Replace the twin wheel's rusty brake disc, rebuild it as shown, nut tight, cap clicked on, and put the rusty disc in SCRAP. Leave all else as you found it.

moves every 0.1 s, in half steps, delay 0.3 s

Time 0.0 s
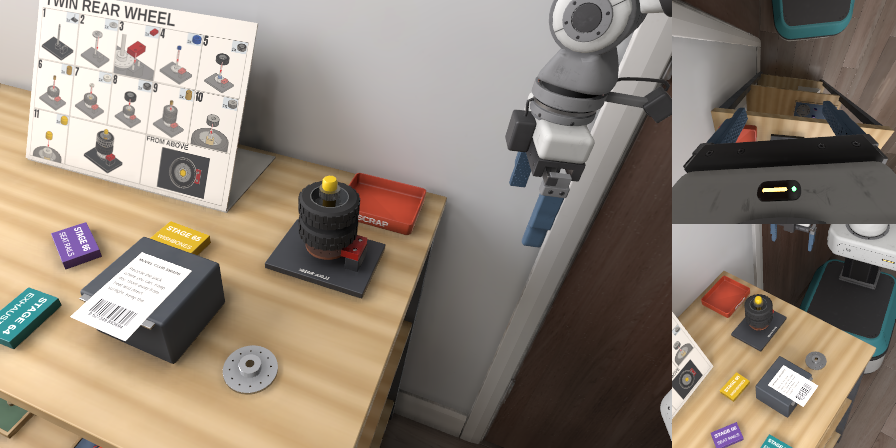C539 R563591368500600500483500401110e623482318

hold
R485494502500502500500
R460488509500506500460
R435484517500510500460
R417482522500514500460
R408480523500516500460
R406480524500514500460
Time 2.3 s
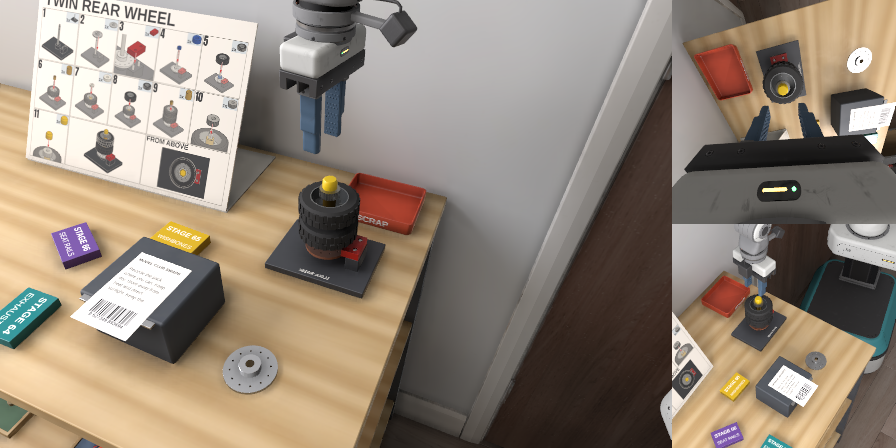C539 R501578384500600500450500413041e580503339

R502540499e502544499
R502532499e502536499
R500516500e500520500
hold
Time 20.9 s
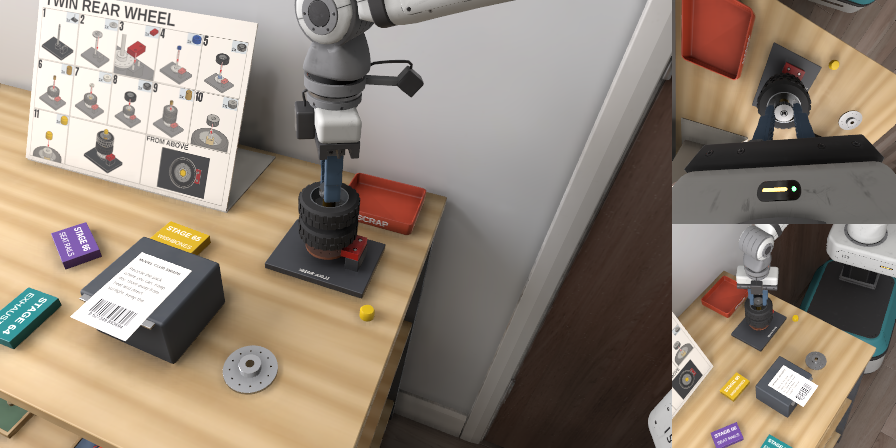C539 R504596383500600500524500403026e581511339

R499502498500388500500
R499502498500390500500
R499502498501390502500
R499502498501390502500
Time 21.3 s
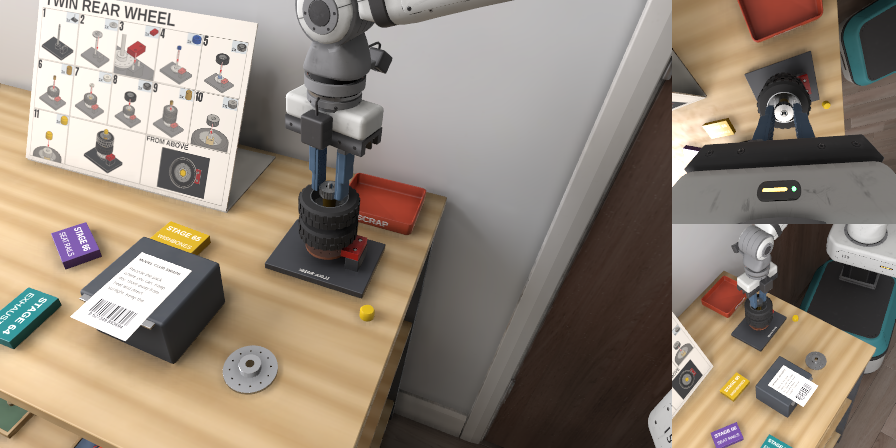C539 R504596383500600500588500453026e581511339

R499502498500390500500
R499502498500396500510
R499500498500436500500
R499500498500486500500
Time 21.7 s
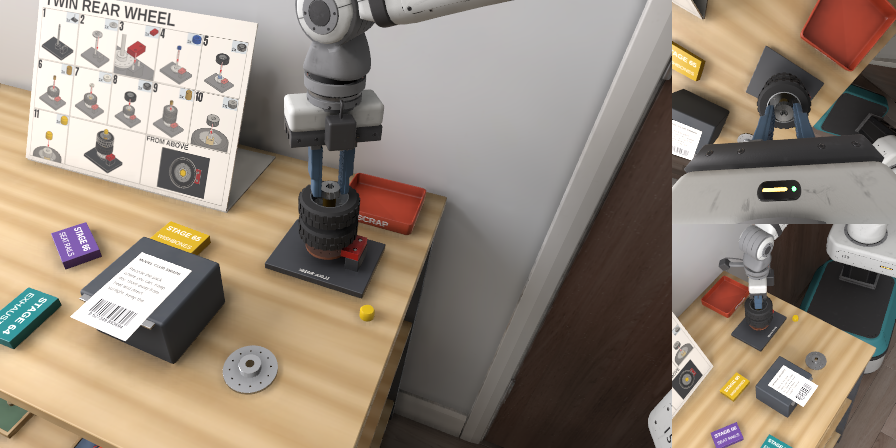C539 R504596383500600500594500534026e581511339

R500498500500542500500
R503498501500588500500
R500498500500608500500
R500500500500610500500
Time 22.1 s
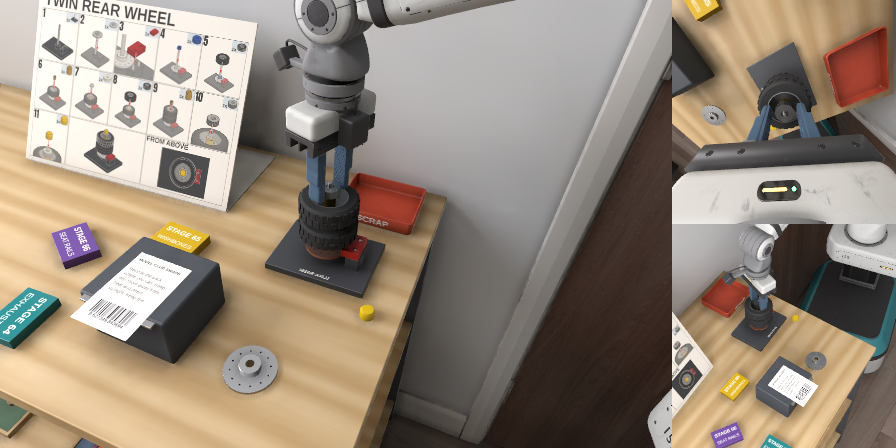C539 R504597383500600500569500573036e581511339

R500500500500610500500
R500500500500610500500
R500500500500610500500
R500500500500610500500
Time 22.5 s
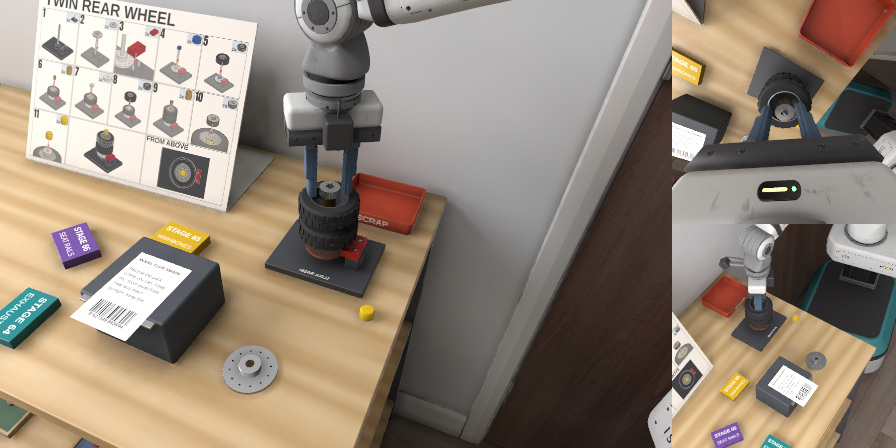C539 R504596383500600500600500508036e581511339

R502500499500612500500
R502498499500612500500
R500498500498610501500
R500500500498610501500
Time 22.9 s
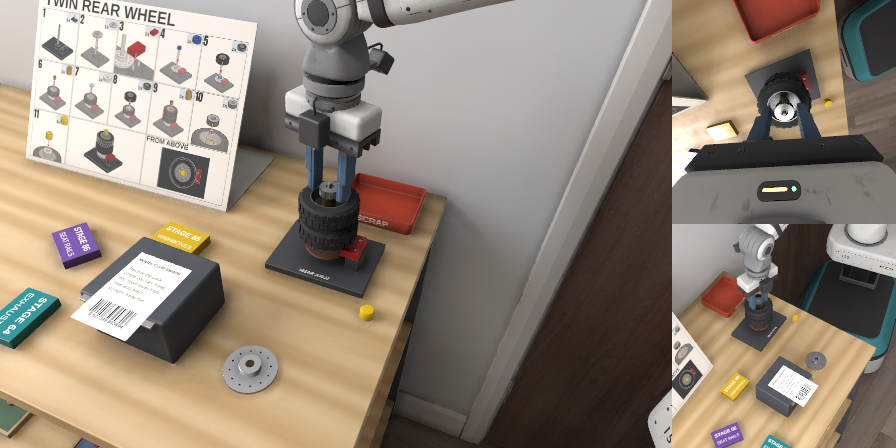C539 R504596383500600500573500432036e581511338

R500500500500610500500
R500500500500610500500
R500500500500610500500
R501500502500610500500
